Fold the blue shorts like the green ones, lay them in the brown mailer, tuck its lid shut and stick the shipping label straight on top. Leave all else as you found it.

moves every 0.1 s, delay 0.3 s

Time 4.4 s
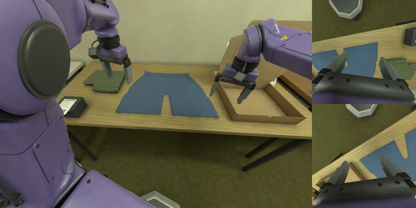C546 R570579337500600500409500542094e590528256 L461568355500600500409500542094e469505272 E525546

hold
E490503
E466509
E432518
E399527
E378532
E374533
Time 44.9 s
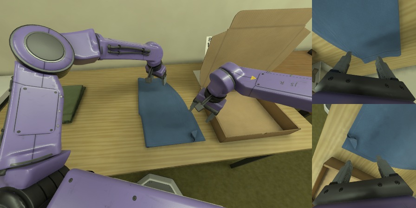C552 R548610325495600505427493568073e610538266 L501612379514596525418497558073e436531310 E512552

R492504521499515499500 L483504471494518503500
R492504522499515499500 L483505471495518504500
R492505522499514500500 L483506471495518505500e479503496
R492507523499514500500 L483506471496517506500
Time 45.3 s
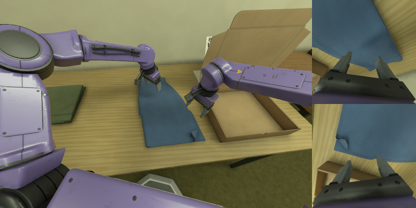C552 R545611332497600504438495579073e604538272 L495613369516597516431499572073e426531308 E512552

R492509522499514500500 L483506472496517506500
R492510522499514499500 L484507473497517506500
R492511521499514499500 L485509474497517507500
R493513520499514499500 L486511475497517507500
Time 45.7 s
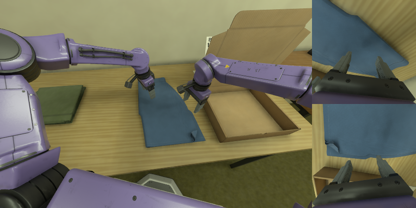C552 R542613340498600502454497589073e597540279 L489615359512599508449500586073e419531306 E512552

R494517518499514499500 L487514478498517507500
R495524514499514499500 L490520482498517506500e495508503
R496529510500514500500 L492525487498515505500
R498530506500511500500 L496528493498511503500
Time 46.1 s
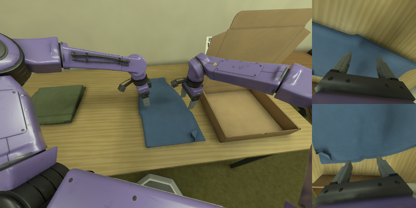C552 R540618348499600500471499596073e591544285 L483619349505600502469500595073e416531305 E512552

R499526502500507500500 L498526497499507501500
R500517500 L500517499
hold
L500501499
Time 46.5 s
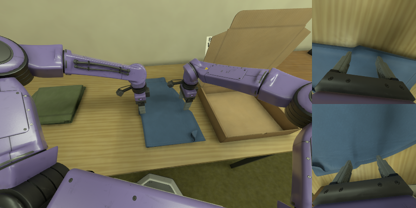C552 R538628352500600499487501599073e588549288 L481628345500600500487500599073e416535308 E512552

hold
hold
L500501501
R500504501501500500500 L501504501
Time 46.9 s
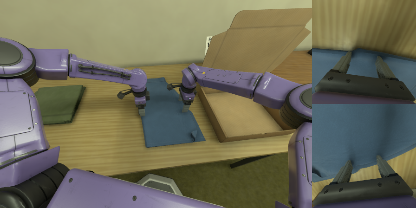C552 R538631352500600499488501599073e588550289 L481631345500600499488501599073e416536308 E512552

R500507501 L501508501501500500500
R500508500 L501508501
R500506500 L501506501
R500504500 L500504500
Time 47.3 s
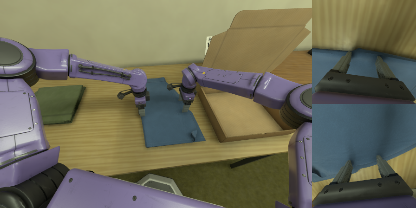C552 R538632352500600500488500599073e588551289 L481632345500600500488500599073e417536309 E512552

R500505500 L500504500
hold
hold
hold
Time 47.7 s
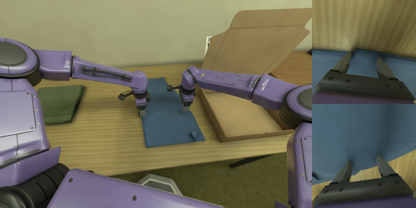C552 R538633352500600501488499599073e588552290 L481633346500600501488499599073e417537310 E512552

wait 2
R500504500500500500495 L499503500499500500495
L499504500
R501504501500500500495 L500504500499500500495
hold
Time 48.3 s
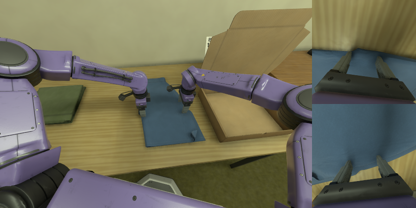C552 R538634352500600500489500599068e588552290 L481633346500600501488499599068e417537310 E512552

R500504501500500500495 L500504500499500500495
hold
R500504501500500500495 L500504500499500500495
hold
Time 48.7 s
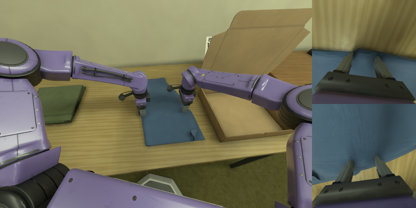C552 R538633352500600500489500599059e588552290 L481633346500600501489499599058e418537310 E512552

R501504501500500500495 L499504499499500500495
hold
R501504500500500500495 L500504499499500500495
L500504500
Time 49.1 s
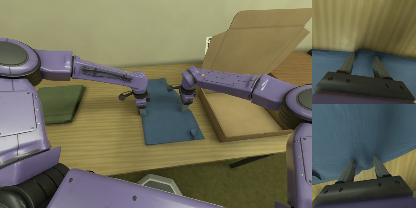C552 R538633352499600500489500599049e588552290 L481633346500600501489499599049e418537310 E512552

R500504501500500499495 L500504500499500500495
hold
R500504501500500500495 L499504499499500500495
R501504501500500500500
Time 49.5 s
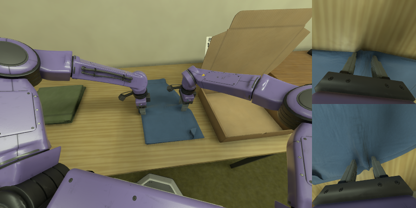C552 R538633352499600500489500599040e588552290 L481634346500600501489499599040e417537310 E512552

R501504501500500500495 L500504500499500500495
hold
R500504501500500500495 L500504500499500500495
hold
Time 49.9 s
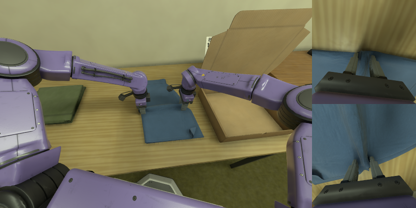C552 R538633352499600500489500599031e588552290 L481633346500600501489499599031e417537310 E512552

R501505500500500500495 L500504500499500500495
R501504500
R501504500500500499495 L499504500499500501495
hold
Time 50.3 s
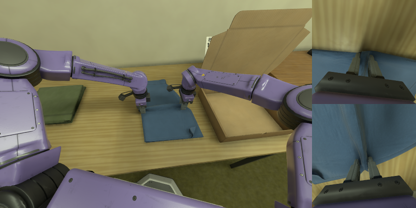C552 R538633352499600501489499599023e588552290 L481633346500600501489499599022e417537310 E512552

R501505501499500499495 L499504500499500500495
hold
R500504501500500500495 L499504500500500500495
hold
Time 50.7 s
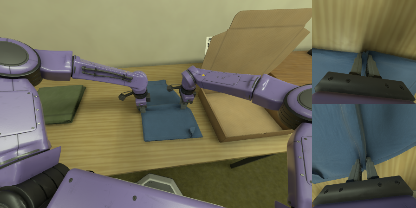C552 R538633352500600501489499599015e588552290 L481633346500600501489499599015e417537310 E512552

R501504500500500500496
hold
L500505500499500500496
hold
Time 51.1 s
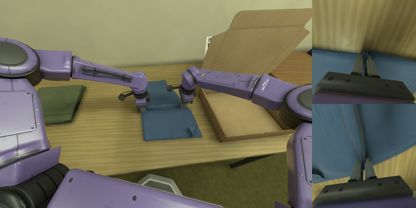C552 R538633352499600501489499599011e588552290 L481633346500600501489499599013e417537310 E512552

R501504500499500499497 L500504500
R501505500499500499497
R501504500499500500497
R501504500499500500497
R501505500499500500497
hold
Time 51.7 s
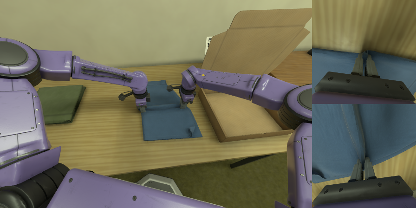C552 R538633352500600501489499599011e588552290 L481633346500600501489499599013e418537310 E512552

R501504500499500499497 L499505500
hold
R501505500 L499504500
hold
hold
